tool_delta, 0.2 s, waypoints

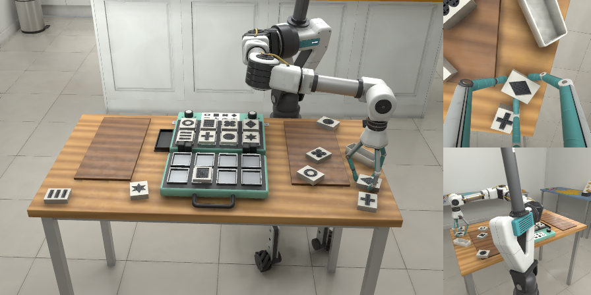R 474 960 1324, 1 100 0, 91 -1 -41, 55, tips 0 -31 198, 32 16 199, -32 16 199. Base. Camera 976, 0 53 85, 100 0 0

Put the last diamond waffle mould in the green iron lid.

R491482442500499517485t500509498i480491495m521492495 B500500500
